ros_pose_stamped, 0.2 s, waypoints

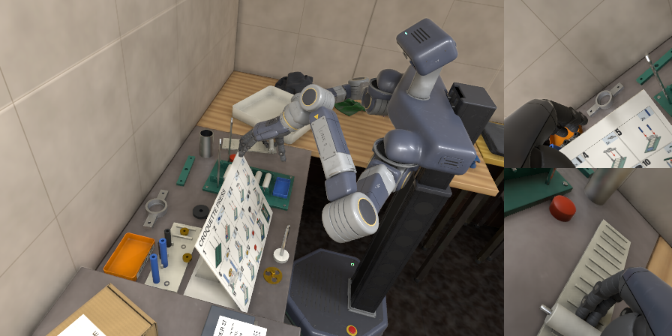R 467 -278 827, -8 -1 -100, 97 22 -8, 22, tips 15 28 124, 24 65 126, 7 65 126, -10 40 66, -21 39 59. L 437 228 1142, 0 0 -100, -100 0 0, 96, tips 15 12 123, 21 -106 124, 4 -106 125, -13 -107 122, -28 -104 102. Base. Camera 343 1035 1744, 12 -77 -63, -97 -23 10
right_pose: {position: {x: 0.4668, y: -0.2781, z: 0.8275}, orientation: {x: -0.625, y: -0.779, z: 0.030, w: 0.027}}
right_gripper: {position: 0.0220}
right_thumb: {thumb_x: 0.0149, thumb_y: 0.0277, thumb_z: 0.1244}
right_index: {index_x: 0.0239, index_y: 0.0647, index_z: 0.1258}
right_middle: {middle_x: 0.0066, middle_y: 0.0649, middle_z: 0.1260}
right_ring: {ring_x: -0.0100, ring_y: 0.0403, ring_z: 0.0659}
right_little: {little_x: -0.0211, little_y: 0.0393, little_z: 0.0593}
left_pose: {position: {x: 0.4368, y: 0.2283, z: 1.1423}, orientation: {x: 0.707, y: -0.707, z: -0.001, w: 0.000}}
left_gripper: {position: 0.0960}
left_thumb: {thumb_x: 0.0150, thumb_y: 0.0120, thumb_z: 0.1231}
left_index: {index_x: 0.0211, index_y: -0.1057, index_z: 0.1242}
left_middle: {middle_x: 0.0040, middle_y: -0.1062, middle_z: 0.1253}
left_ring: {ring_x: -0.0125, ring_y: -0.1069, ring_z: 0.1215}
left_little: {little_x: -0.0281, little_y: -0.1044, little_z: 0.1022}
base: {forward: 0.0000, left: 0.0000, turn_left: 0.000}

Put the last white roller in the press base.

right_pose: {position: {x: 0.4668, y: -0.2779, z: 0.8275}, orientation: {x: -0.625, y: -0.779, z: 0.030, w: 0.027}}
right_gripper: {position: 0.0062}
right_thumb: {thumb_x: 0.0149, thumb_y: 0.0287, thumb_z: 0.1244}
right_index: {index_x: 0.0239, index_y: 0.0627, index_z: 0.1258}
right_middle: {middle_x: 0.0066, middle_y: 0.0629, middle_z: 0.1250}
right_ring: {ring_x: -0.0100, ring_y: 0.0402, ring_z: 0.0658}
right_little: {little_x: -0.0217, little_y: 0.0394, little_z: 0.0595}
left_pose: {position: {x: 0.4369, y: 0.2283, z: 1.1422}, orientation: {x: 0.707, y: -0.707, z: -0.001, w: 0.000}}
